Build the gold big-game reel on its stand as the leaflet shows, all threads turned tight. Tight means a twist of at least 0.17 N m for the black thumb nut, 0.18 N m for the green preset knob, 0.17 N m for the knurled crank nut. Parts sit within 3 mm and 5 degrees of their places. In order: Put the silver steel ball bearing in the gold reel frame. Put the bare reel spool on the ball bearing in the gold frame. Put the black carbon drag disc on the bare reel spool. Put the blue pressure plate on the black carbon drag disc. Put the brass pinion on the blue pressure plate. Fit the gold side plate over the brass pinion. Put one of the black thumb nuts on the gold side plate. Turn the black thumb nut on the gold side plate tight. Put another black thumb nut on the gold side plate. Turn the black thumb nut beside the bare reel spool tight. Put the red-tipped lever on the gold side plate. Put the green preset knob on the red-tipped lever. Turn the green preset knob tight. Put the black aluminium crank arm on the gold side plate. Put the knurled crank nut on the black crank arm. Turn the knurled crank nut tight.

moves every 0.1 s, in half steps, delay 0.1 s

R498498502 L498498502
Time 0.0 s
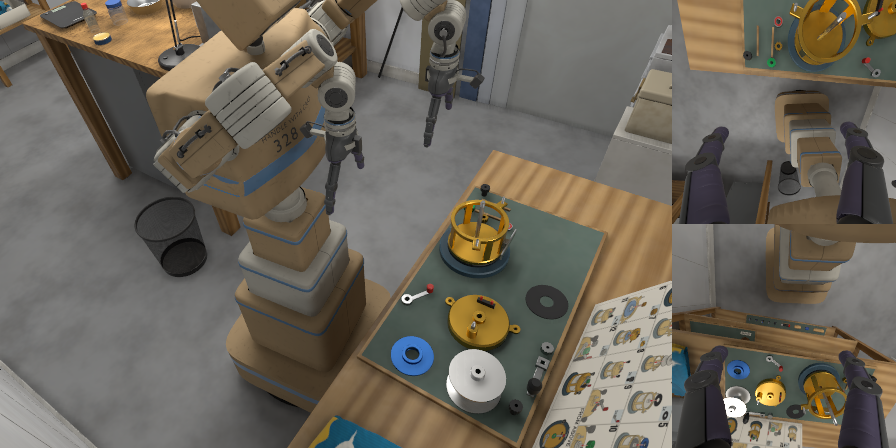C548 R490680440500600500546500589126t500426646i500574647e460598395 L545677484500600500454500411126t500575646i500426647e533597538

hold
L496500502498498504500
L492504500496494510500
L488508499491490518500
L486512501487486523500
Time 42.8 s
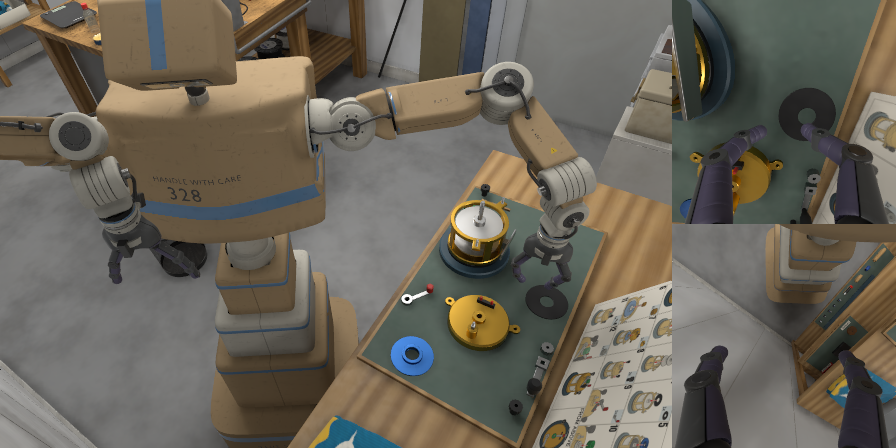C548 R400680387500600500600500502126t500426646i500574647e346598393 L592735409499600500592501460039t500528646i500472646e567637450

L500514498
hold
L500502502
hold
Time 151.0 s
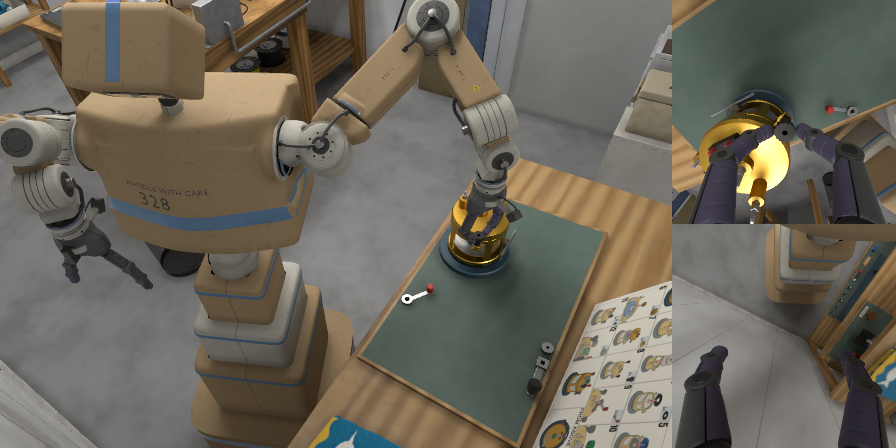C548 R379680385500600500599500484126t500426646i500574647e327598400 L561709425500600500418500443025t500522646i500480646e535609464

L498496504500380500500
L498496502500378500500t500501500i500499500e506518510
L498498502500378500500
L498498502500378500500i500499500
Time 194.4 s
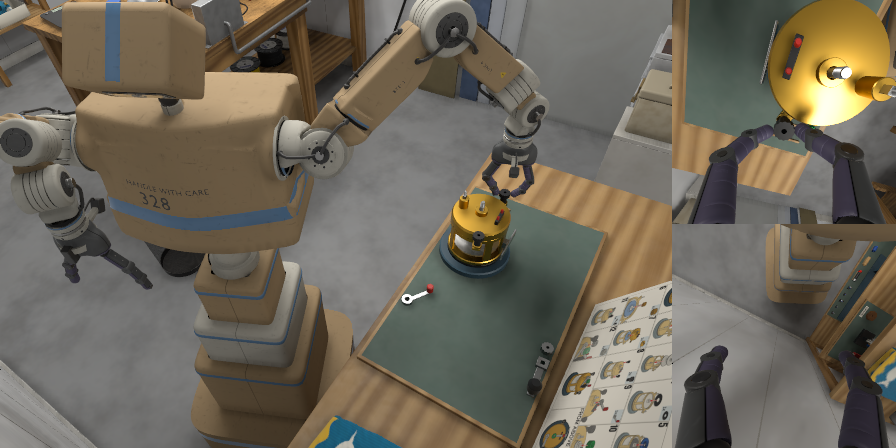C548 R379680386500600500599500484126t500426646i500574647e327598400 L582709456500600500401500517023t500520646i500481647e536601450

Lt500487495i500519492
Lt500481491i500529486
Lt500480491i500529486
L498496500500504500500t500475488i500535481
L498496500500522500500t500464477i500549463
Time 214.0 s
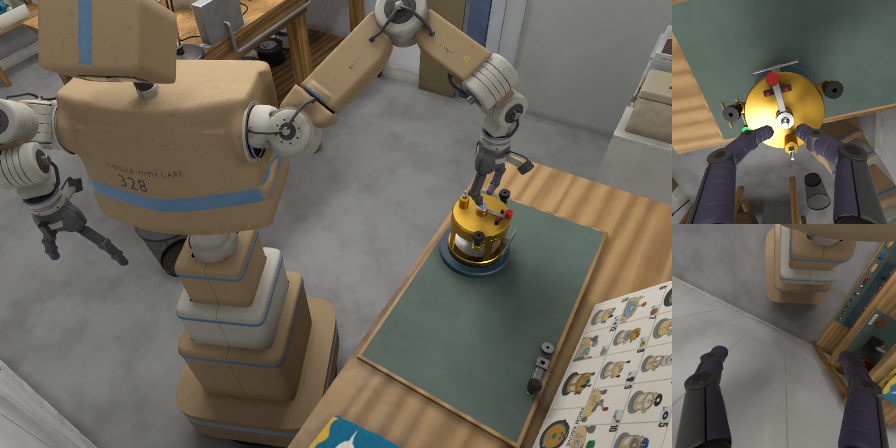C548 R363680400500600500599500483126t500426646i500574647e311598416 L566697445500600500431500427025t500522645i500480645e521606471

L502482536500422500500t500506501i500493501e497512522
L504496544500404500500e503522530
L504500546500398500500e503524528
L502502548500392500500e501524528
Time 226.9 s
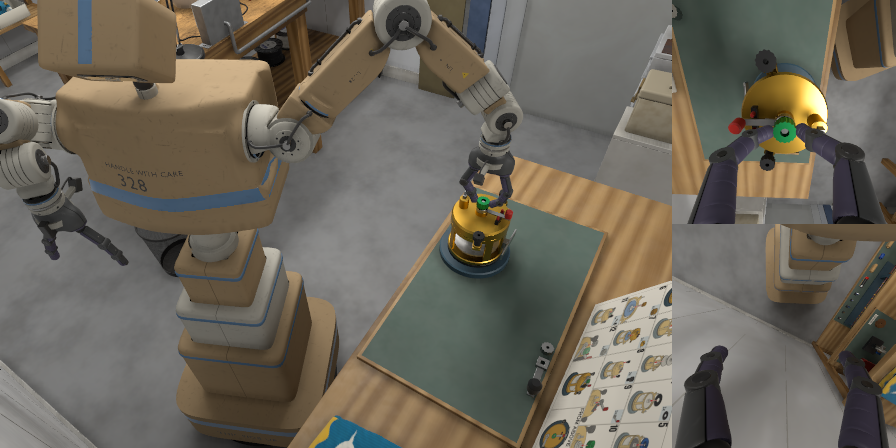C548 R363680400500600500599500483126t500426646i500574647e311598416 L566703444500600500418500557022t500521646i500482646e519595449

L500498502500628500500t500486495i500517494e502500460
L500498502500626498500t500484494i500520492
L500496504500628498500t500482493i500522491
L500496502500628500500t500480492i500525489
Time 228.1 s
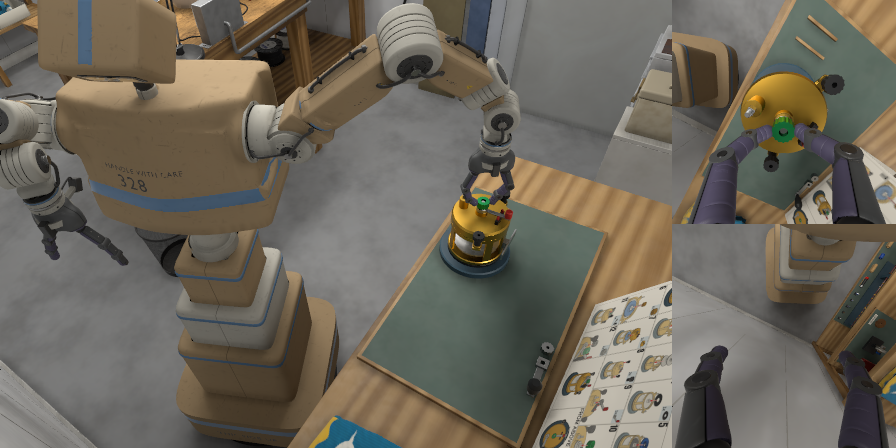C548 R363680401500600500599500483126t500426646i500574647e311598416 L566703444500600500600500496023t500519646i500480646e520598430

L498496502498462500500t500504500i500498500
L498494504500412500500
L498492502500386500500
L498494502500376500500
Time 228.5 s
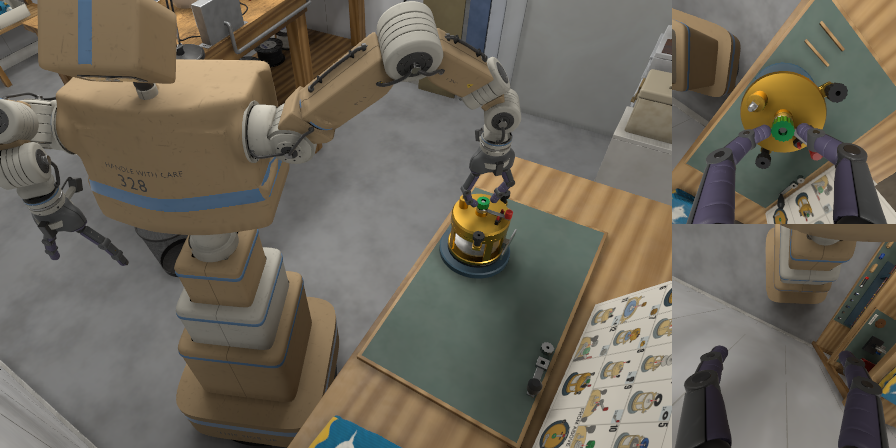C548 R363680401500600500599500483126t500426646i500574647e311598416 L566702444500600500596500528029t500523646i500477647e520598431

L498496502500372500500
L498498502500374500500t500501500i500499500e499494526
L498496502500374500500
L498496504500374500500
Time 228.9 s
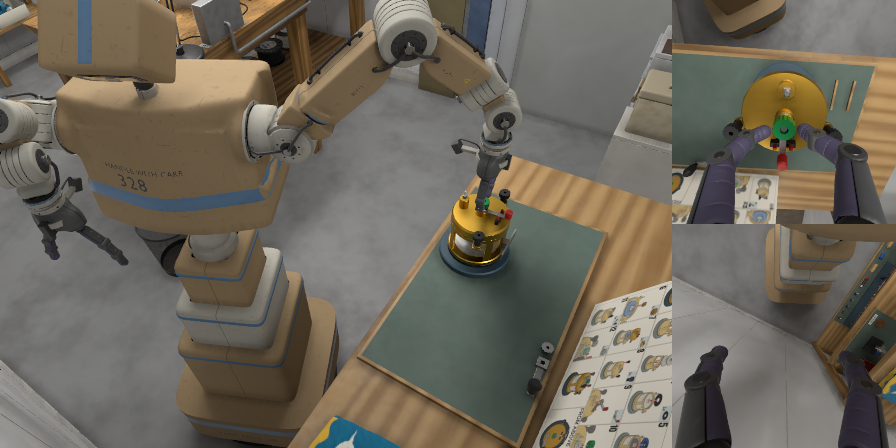C548 R363680401500600500599500483126t500426646i500574647e311598416 L566702444500600500539500592030t500524646i500477647e519595438

L498498502500372500500i500499500
L498498502500376500500e501502528
L498496502500372500500
L498498502500372500500
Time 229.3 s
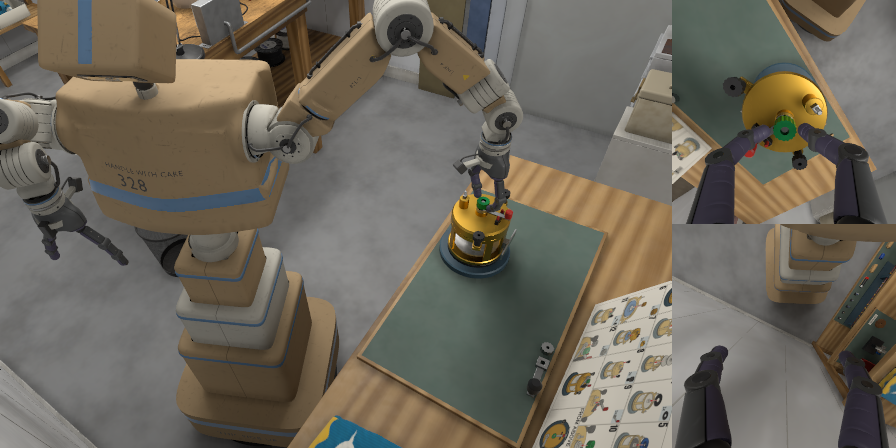C548 R363680401500600500599500483126t500426646i500574647e311598416 L566702444500600500453500588032t500524646i500476647e518595444

L500500502498374500500t500495500i500505500e505506530
L500500504500396500500
L498500502500420500500i500505500
L498500500500454500500t500496498i500506498
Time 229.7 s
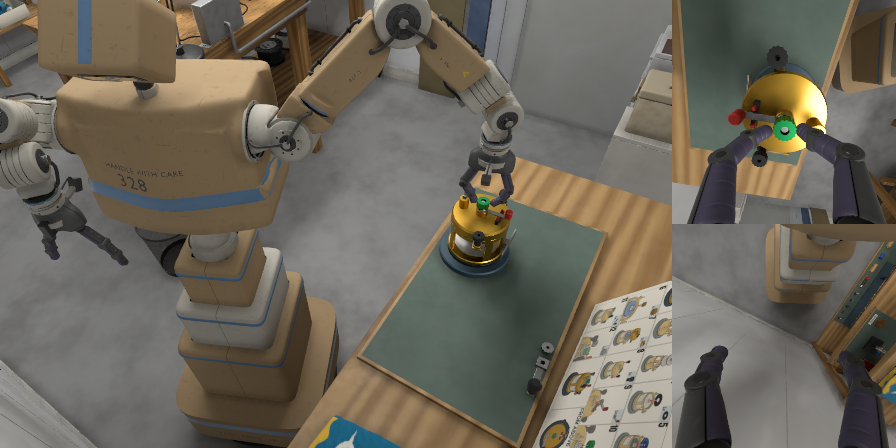C548 R363680401500600500599500483126t500426646i500574647e311598416 L566702444500600500404500527026t500522646i500479647e519595450

Lt500488495i500516493
Lt500485494i500520491
Lt500491497i500511496
L498496502500504500500
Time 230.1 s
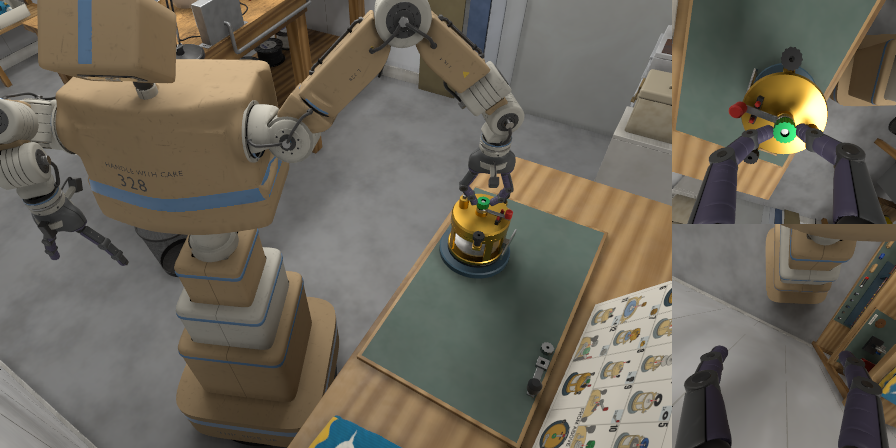C548 R363680400500600500599500483126t500426646i500574647e311598416 L566703444500600500401500514022t500521646i500482645e519596452

L498496502500528500500i500510497
L498496502500558500500
L498496502500590500500
L500496502500614500500
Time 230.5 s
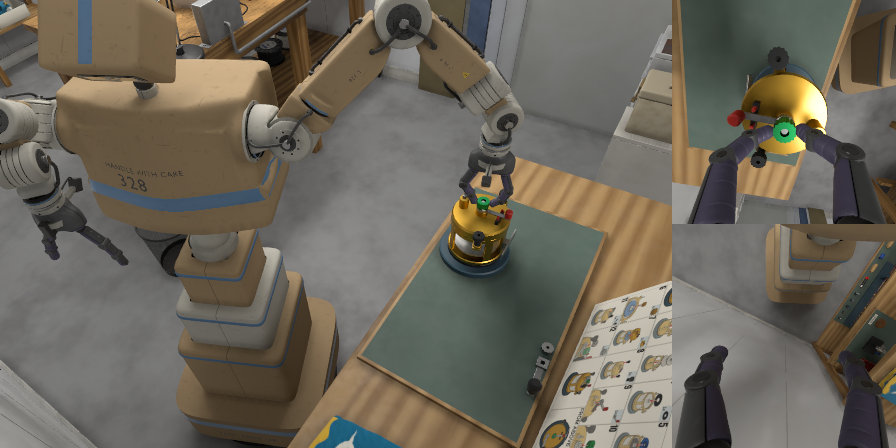C548 R363680401500600500599500483126t500426646i500574647e311598416 L566703444500600500408500540023t500521646i500481646e519596450

L500498502498624500500t500491497i500512496e500498464
L500498504498628500500t500488496i500515494
L500496502500628498500t500486495i500518493
L500496502500626498500t500484494i500521491
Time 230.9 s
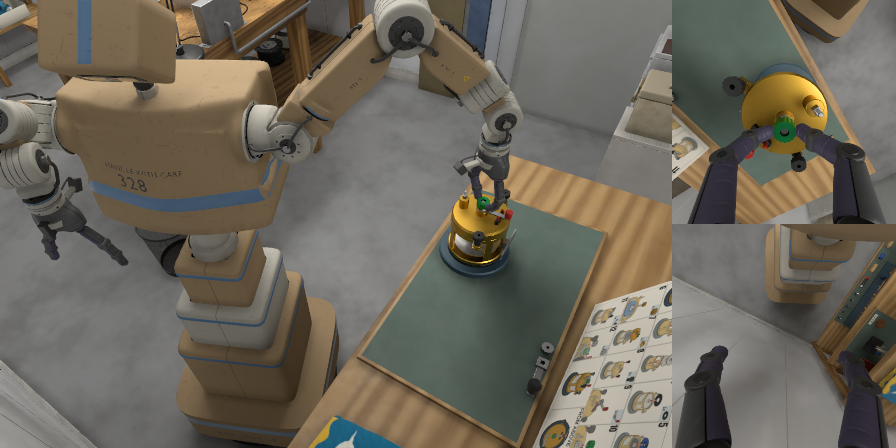C548 R363680400500600500599500483126t500426646i500574647e311598416 L566703444500600500471500596023t500520646i500481646e519595444

L500496502500628500500t500482492i500524489
L500496502500628500500t500480491i500527487e506508462
L500496502500626500500
L500496502500626498500t500479491i500529486
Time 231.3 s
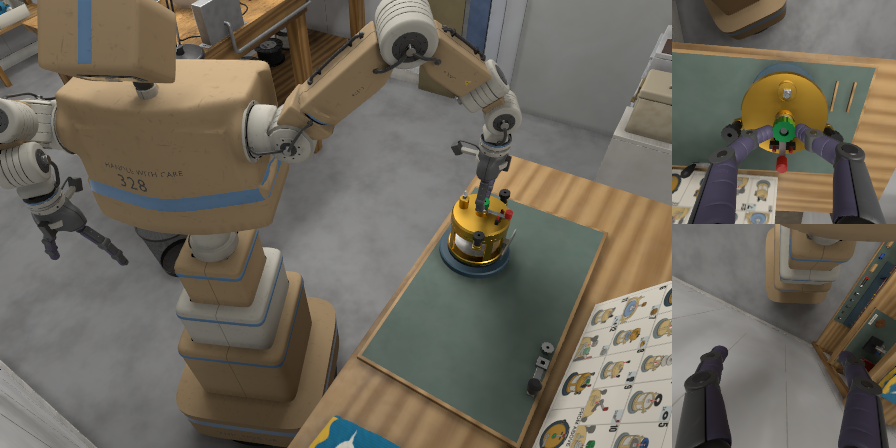C548 R363680401500600500599500483126t500426646i500574647e311598416 L566703444500600500556500583021t500519645i500481646e519596437

L500496502500626498500
L500496502500624500500t500485494i500523491
L500496502500604500500t500495499i500508498
L500496502498578500500t500501500i500499500e505512478
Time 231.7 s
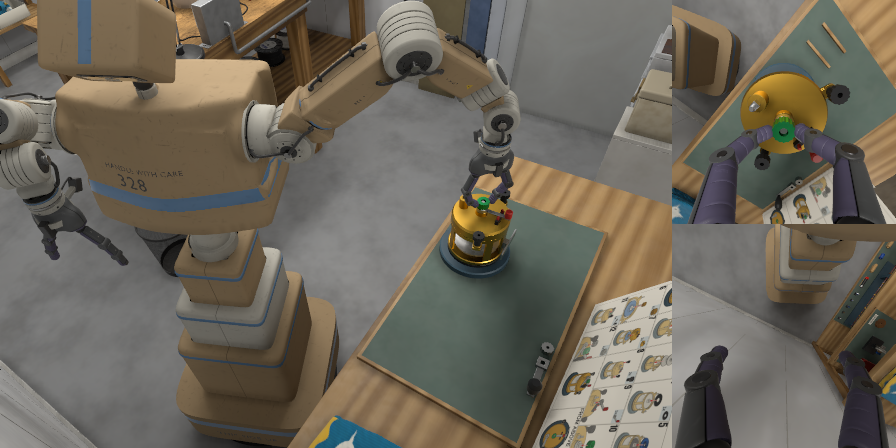C548 R363680401500600500599500483126t500426646i500574647e311598416 L566703444500600500599500510022t500519645i500481646e520598431

L500496502498518498500t500503500i500498500
L498494502500460500500
L498494504500414500500
L498494504500388500500
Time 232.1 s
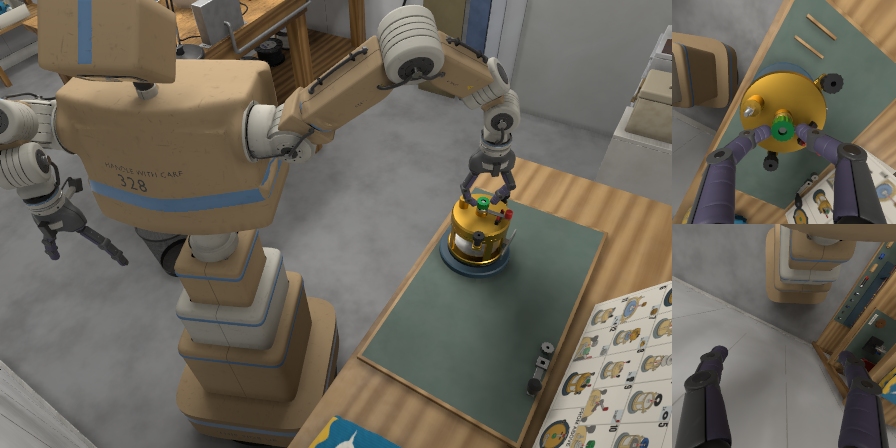C548 R363680400500600500599500483126t500426646i500574647e311598416 L566702444500600500600500509028t500522645i500478646e520598429

L498494502500376500500i500501499
L498494502500374500500
L498498502500374500500e499494528
L498498502500374500500
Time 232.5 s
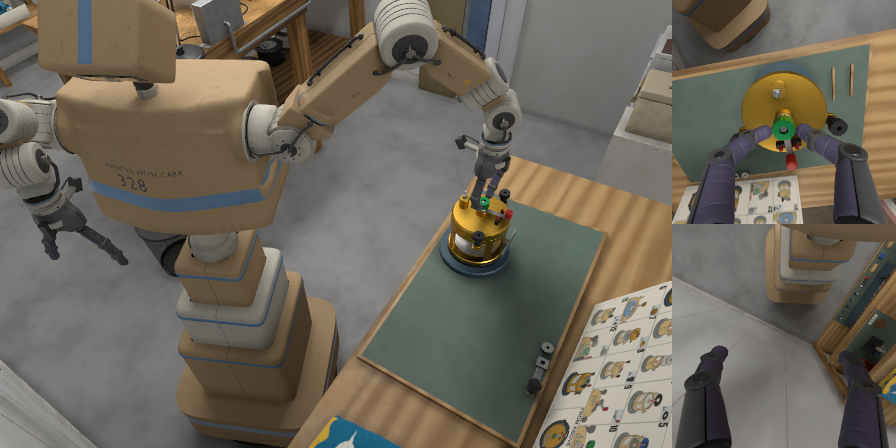C548 R363680401500600500599500483126t500426646i500574647e311598416 L566702444500600500558500582027t500522645i500478646e519596436

L498498502500374500500
L498496502498372500500i500499500
L498496502498372500500e501502528
L498496502500374500500
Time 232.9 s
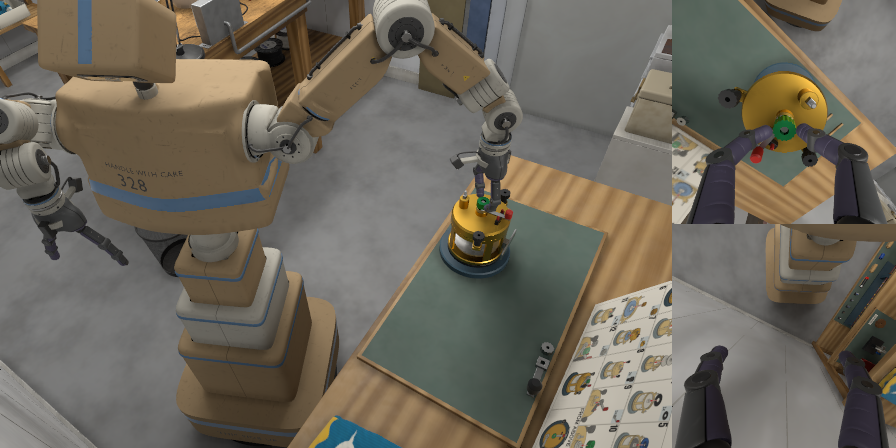C548 R363680401500600500599500483126t500426646i500574647e311598416 L566702444500600499473501596027t500522645i500478645e518595443

L498498502500374500500
L500500502500378500500t500497501i500503501
L500502502500396500500t500502501
L498502502500422500500
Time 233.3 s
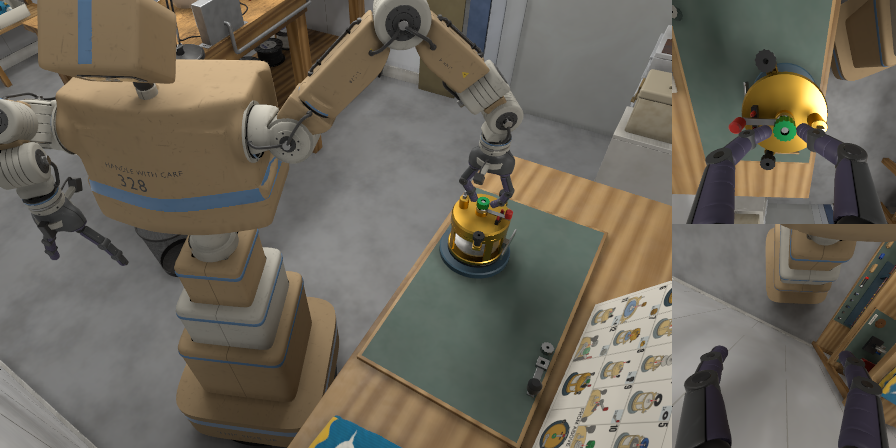C548 R363680401500600500599500483126t500426646i500574647e311598416 L566702444500600500409500541027t500522646i500479646e518595449

L498500502500456500500t500497499i500502499
Lt500487496i500513495
Lt500480493i500524490
Lt500478491i500529486
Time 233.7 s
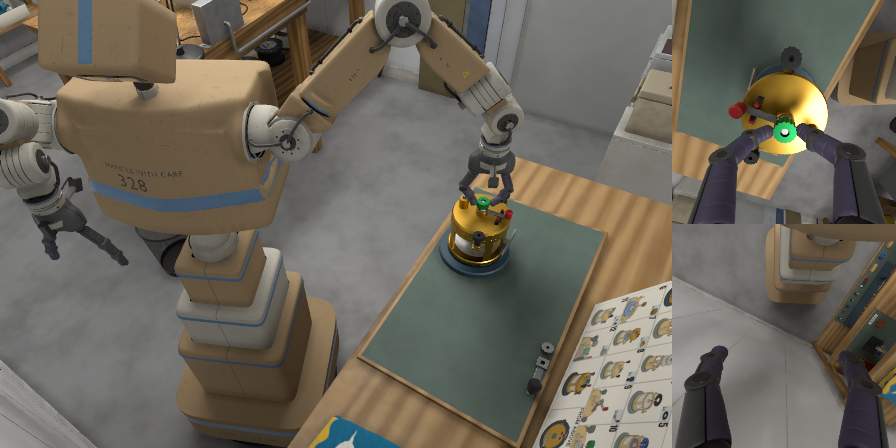C548 R363680400500600500599500483126t500426646i500574647e311598416 L566703444500600500401500515023t500521646i500481646e519596452

L500496502500504500500i500529486
L500496502500528500500t500479491i500529486
L500496504500556500500t500484494i500521491e499496480
L500496504500590500500t500482493i500523490
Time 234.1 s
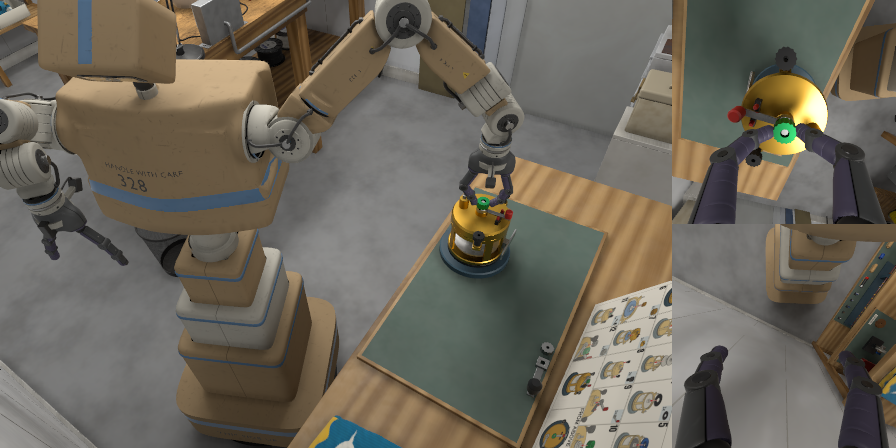C548 R363680401500600500599500483126t500426646i500574647e311598416 L566703444500600500404500527021t500520646i500482645e519596452

L500496504500614500500t500480492i500526488
L500496502498624500500t500478491i500529486e500498466
L500496502498628498500
L500496502500630498500
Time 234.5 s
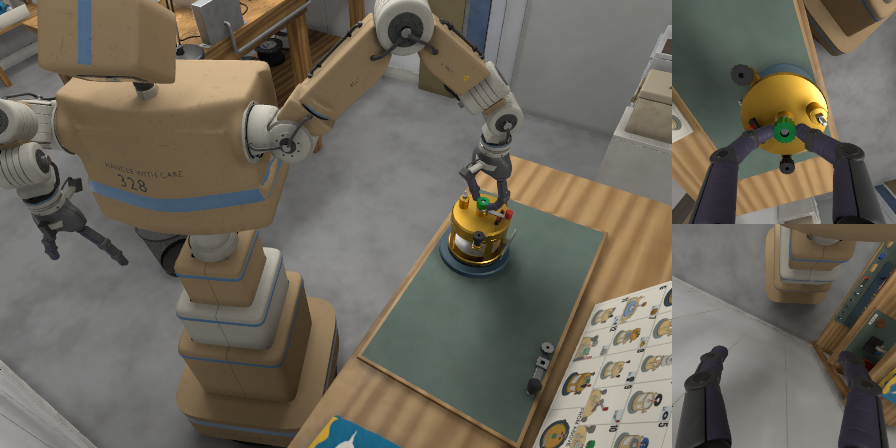C548 R363680401500600500599500483126t500426646i500574647e311598416 L566703444500600500450500586021t500520646i500482645e519595446

L500496502500630498500
L500496502500628500500e504506462
L500496502500630500500
L500496502500630500500
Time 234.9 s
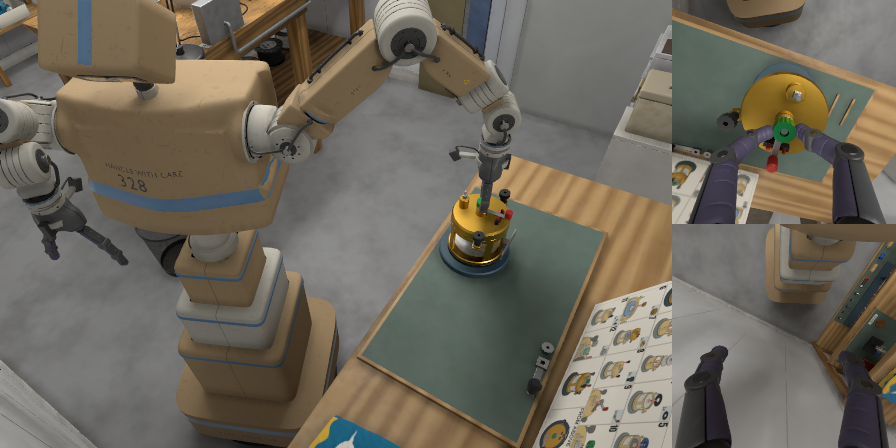C548 R363680401500600500599500483126t500426646i500574647e311598416 L566703444500600500536500593021t500520646i500482646e519596439

L500496502500628500500
L500496502500628498500
L500496502498624498500t500484494i500523491e506514466
L500496502498608500500t500495498i500508497
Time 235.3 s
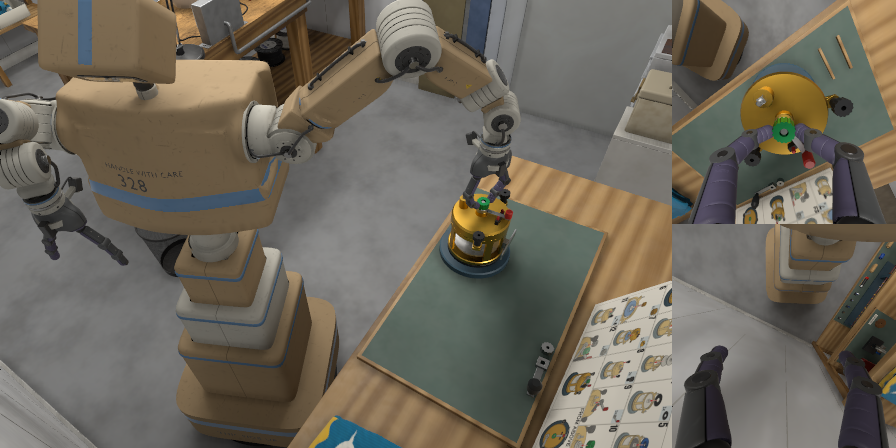C548 R363680401500600500599500483126t500426646i500574647e311598416 L566703444500600500595500530021t500519646i500482646e520597433

L500496502500576500500t500501500i500499500
L500496502500522500500t500504500i500498500
L498494502500462498500i500498500
L498492502500414500500
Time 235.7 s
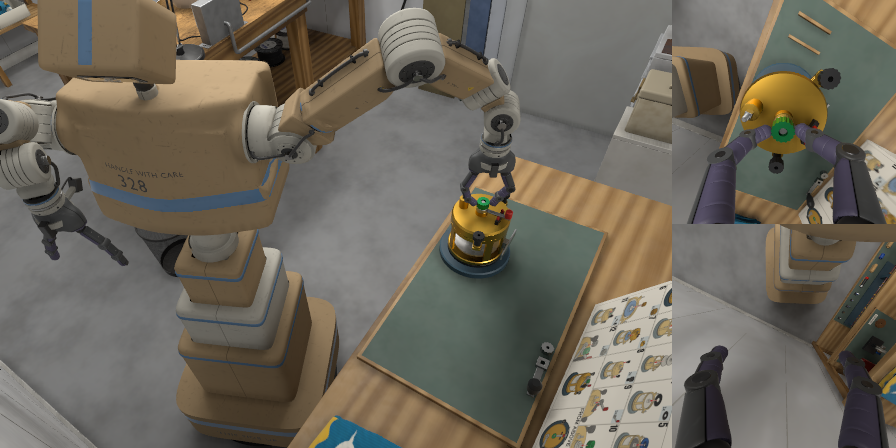C548 R363680400500600500599500483126t500426646i500574647e311598416 L566703444500600500600500494027t500522646i500478646e520599429

L498492502500386500500
L498494504500376500500
L498496502500372500500t500501500i500499500e499490528
L498498502500372500500
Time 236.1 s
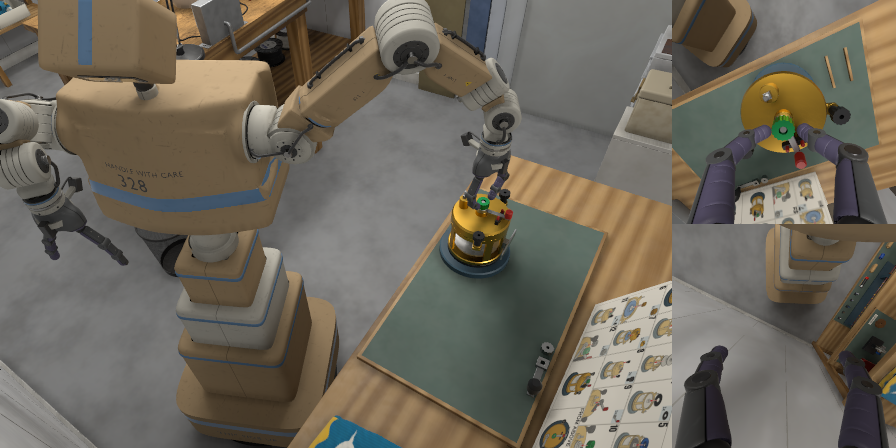C548 R363680401500600500599500483126t500426646i500574647e311598416 L566702444500600500575500566029t500523646i500478646e519596434

L500498502500372500500i500499500
L498498502498374500500i500499500
L498496502500374500500e499498528
L498496502500372500500
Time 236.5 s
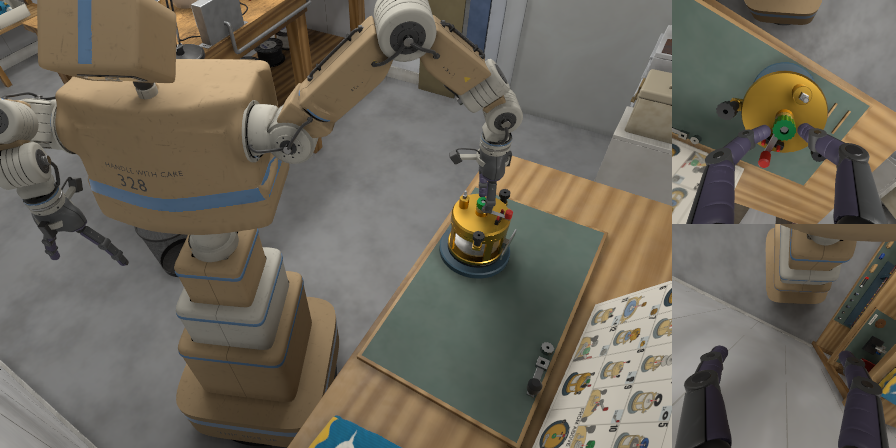C548 R363680401500600500599500483126t500426646i500574647e311598416 L566702444500600499495501600031t500524646i500476646e519595441

L498496502500374500500
L498498502500374500500
L498500504500376500500t500496500i500505500e503508528
L500502502500394500500
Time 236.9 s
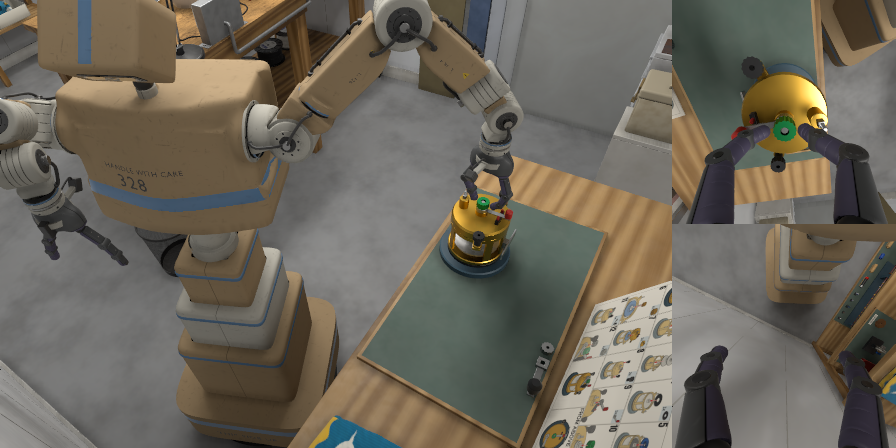C548 R363680401500600500599500483126t500426646i500574647e311598416 L566703444500600500419500559031t500524646i500476646e519595448

L498500502500418500500
L498498502500454500500i500503499
Lt500491497i500513495
Lt500483493i500524489
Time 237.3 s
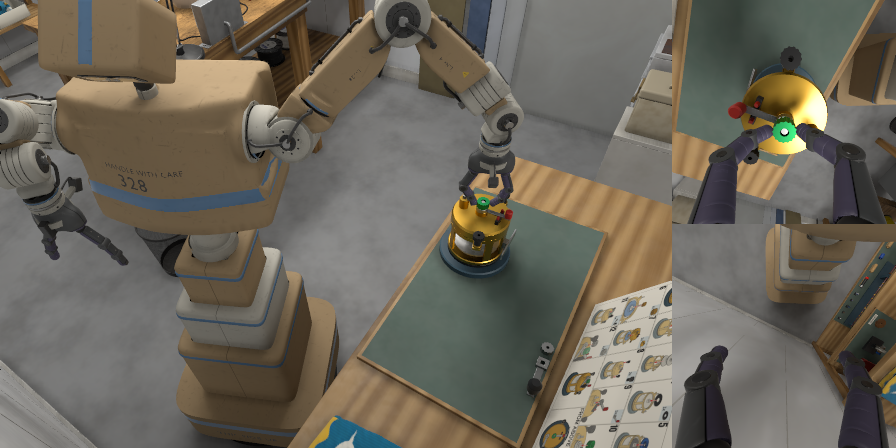C548 R363680401500600500599500483126t500426646i500574647e311598416 L566703444500600500401500514025t500522646i500480646e519596452

Lt500480491i500528486
L498496502500506500500t500479491i500529486
L500496502500528500500
L500496502500556500500
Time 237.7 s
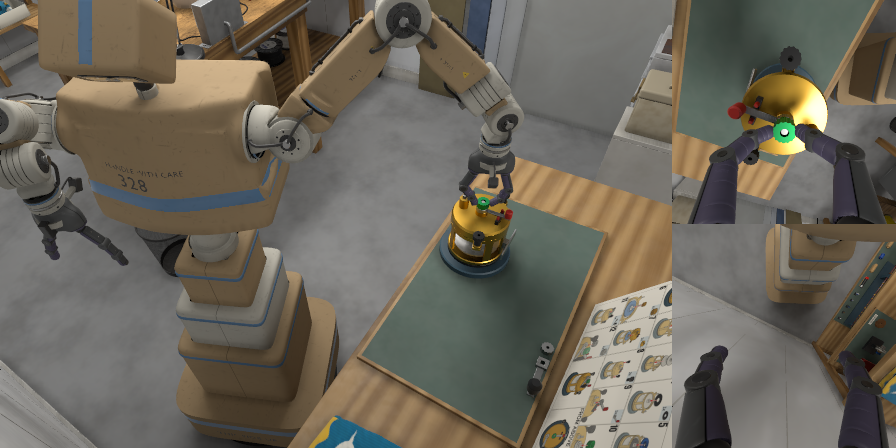C548 R363680401500600500599500483126t500426646i500574647e311598416 L566703444500600500401500517021t500520645i500482645e519596452

L500496502500590498500i500528487e501496472
L498496502498614498500
L498496502500624500500
L500496502500626500500e502502462
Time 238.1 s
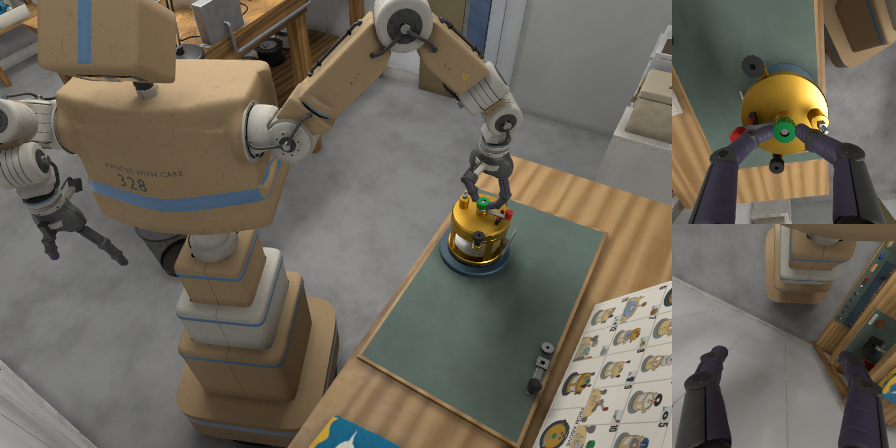C548 R363680400500600500599500483126t500426646i500574647e311598416 L566703444500600500432500574021t500520645i500482645e519595448

L500496502500626500500
L500496502500626500500
L500496502500626500500
L500496504500628500500
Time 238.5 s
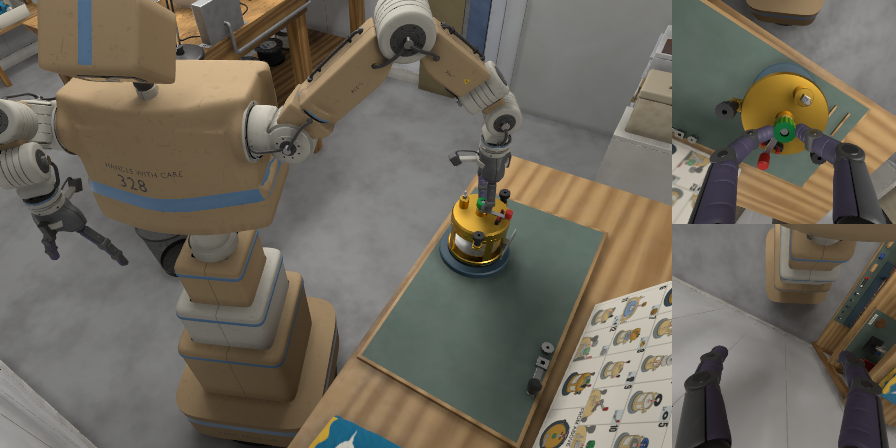C548 R363680401500600500599500483126t500426646i500574647e311598416 L566703444500600500514500599021t500520645i500482645e519596441

L500496502500630498500e506508462
L500496502500628498500
L500496502500628500500
L500496502500624500500t500485494i500522490
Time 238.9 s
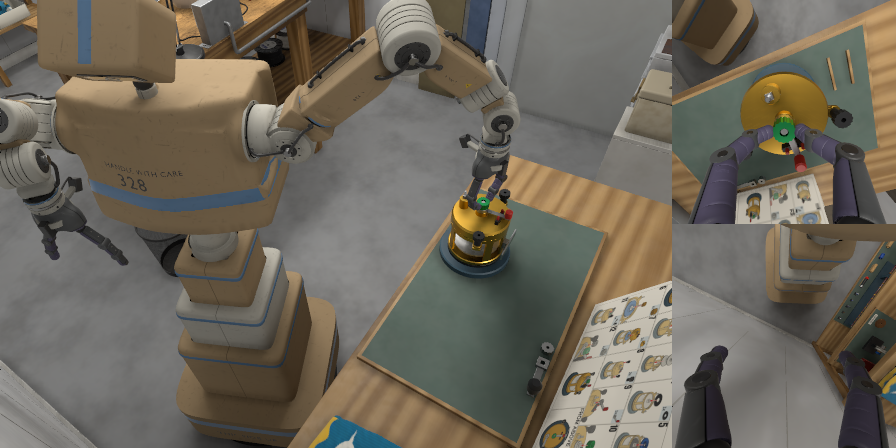C548 R363680400500600500599500483126t500426646i500574647e311598416 L566703444500600500586500551021t500519645i500482646e520597434

L500496502498608500500t500495499i500508498
L500496502498576498500t500501500i500499500e505512480
L500496502500518500500t500503500i500497500
L500496502500460500500t500503500
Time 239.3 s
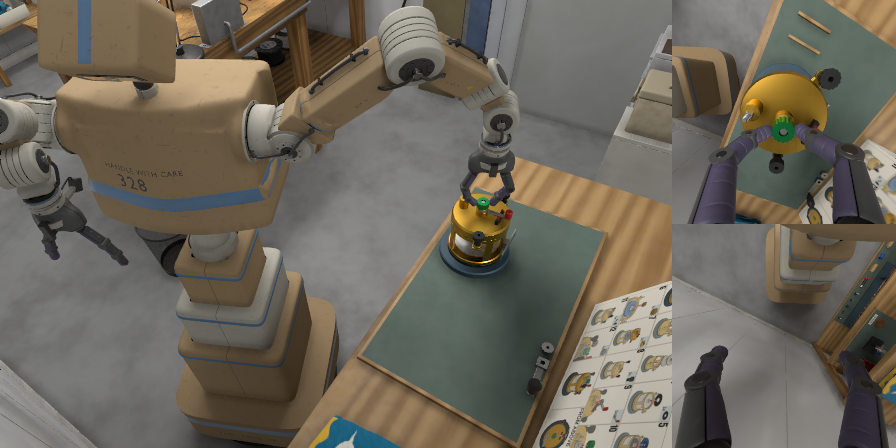C548 R363680401500600500599500483126t500426646i500574647e311598416 L566703444500600500599500488024t500520645i500479646e520599429

L498494502500412500500
L498492502500388500500
L498494502500374500500i500502500
L498496502500374500500i500499500e497492528
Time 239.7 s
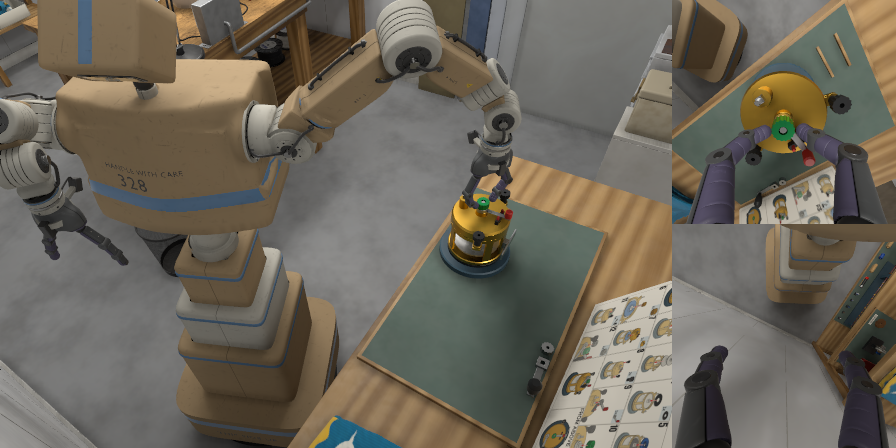C548 R363680401500600500599500483126t500426646i500574647e311598416 L566703444500600500587500549028t500523645i500478646e520597433

L498498502500374500500t500501500
L498498502500372500500
L498496502500372500500t500501500
L498496504500374500500t500501501e499498530
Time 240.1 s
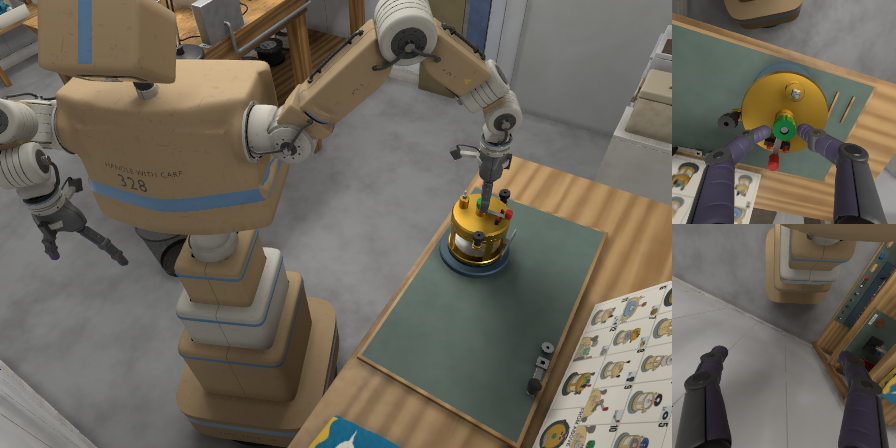C548 R363680400500600500599500483126t500426646i500574647e311598416 L566703444500600500517500599030t500523645i500477646e519595439

L498496504500374500500i500499501
L498498502500372500500
L498498502500374500500e503504530
L500500502500378500500t500495500i500505500
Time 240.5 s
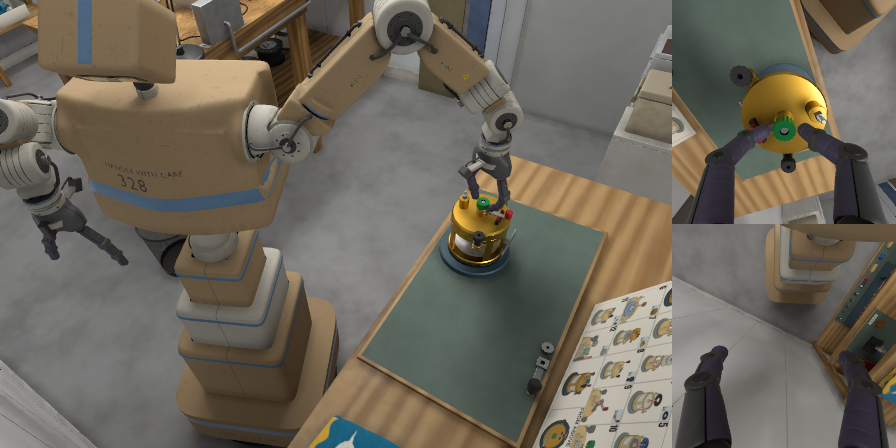C548 R363680401500600500599500483126t500426646i500574647e311598416 L566703444500600500434500575032t500524646i500476647e519595446

L500500502500394500500t500499500i500502500
L498500502500418500500t500493498i500510497
L498498502500456498500t500486495i500519493
L498498502500484498500t500479491i500528487
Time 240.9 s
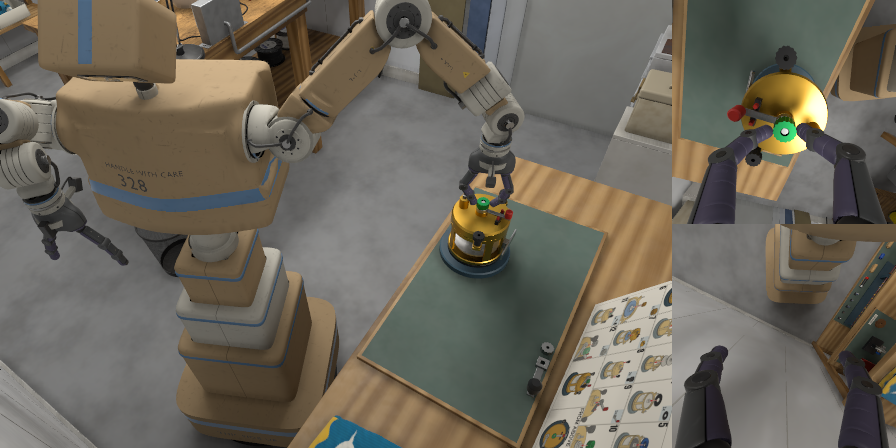C548 R363680401500600500599500483126t500426646i500574647e311598416 L566703444500600500402500517024t500521646i500481646e519596452

Lt500479491i500528487
L500498502500500500500t500479491i500529486
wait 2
L498496502500528500500e501498486
L498496502500560500500
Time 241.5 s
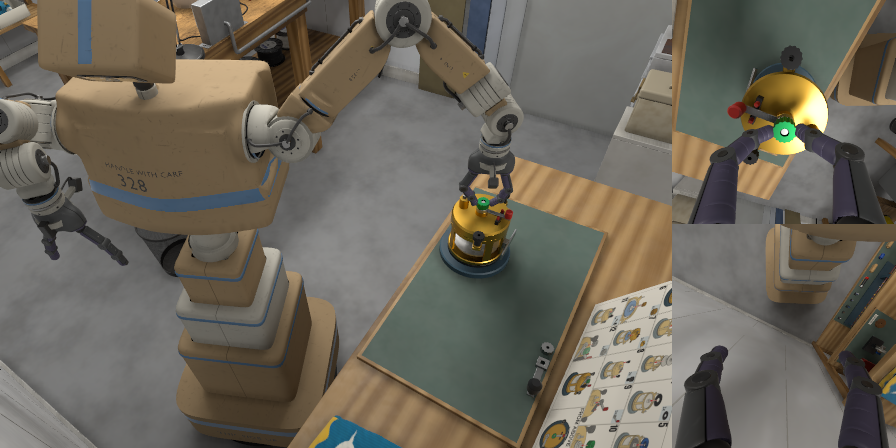C548 R363680401500600500599500483126t500426646i500574647e311598416 L566703444500600500401500514021t500520645i500482645e519596452

L498496502500592500500
L498496502500612500500
L498498502500624500500e502500464
L500496502500626500500
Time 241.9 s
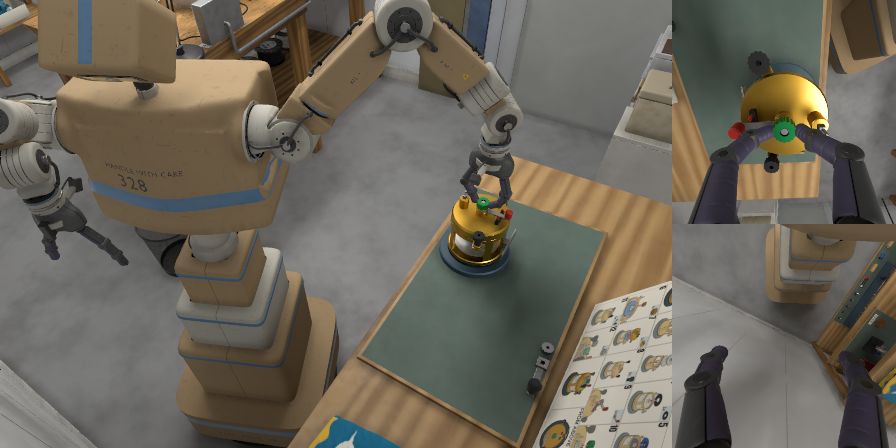C548 R363680400500600500599500483126t500426646i500574647e311598416 L566703444500600500425500566021t500520645i500482645e519595448

L500496502500628500500
L500498502500628500500e504504464
L500496502500628500500
L500496502500628500500
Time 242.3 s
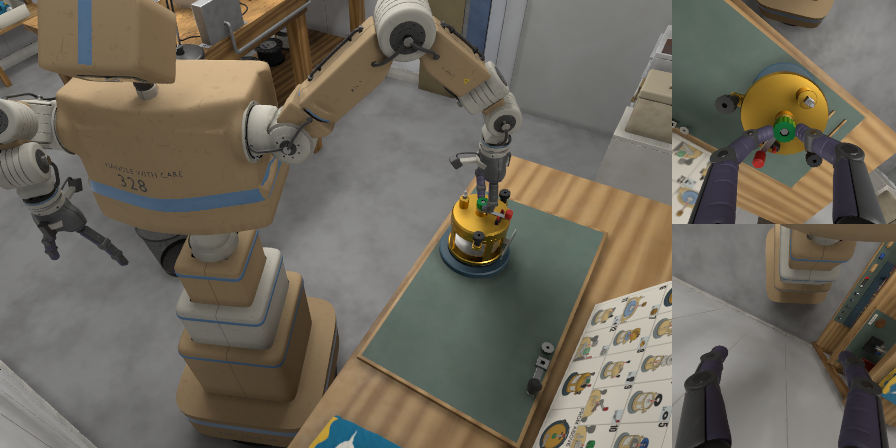C548 R363680401500600500599500483126t500426646i500574647e311598416 L566703444500600500504500600021t500520645i500482645e519596441

L500496502500626500500e506510466
L500496504500628500500
L500498502500628498500
L500496502498624498500t500484494i500522491
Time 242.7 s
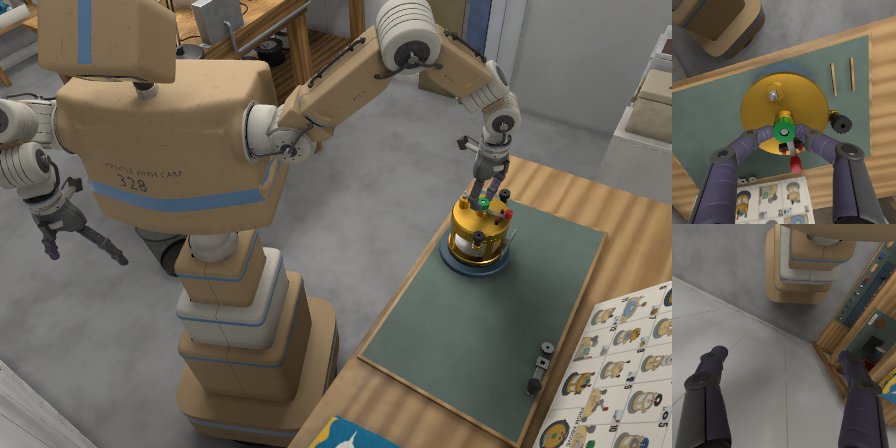C548 R363680401500600500599500483126t500426646i500574647e311598416 L566703444500600500580500560021t500519645i500482645e520597434

L500496502498606500500t500495498i500508497e505514472
L500496502500578500500t500501500i500499500
L500496502500518500500t500504500i500498500
L498494502500460500500i500498500
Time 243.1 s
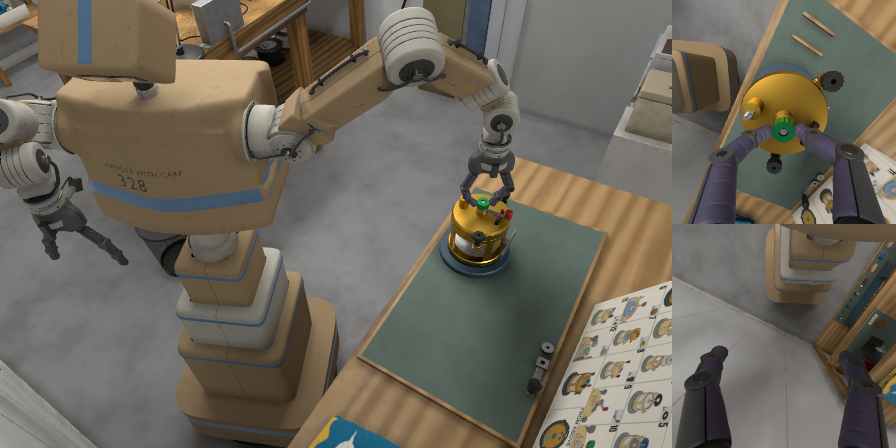C548 R363680401500600500599500483126t500426646i500574647e311598416 L566703444500600500600500491023t500520645i500480646e521599429

L498494504500412500500
L498494504500388500500
L498494502500376500500i500501499
L498496502500374500500i500500499e497490528
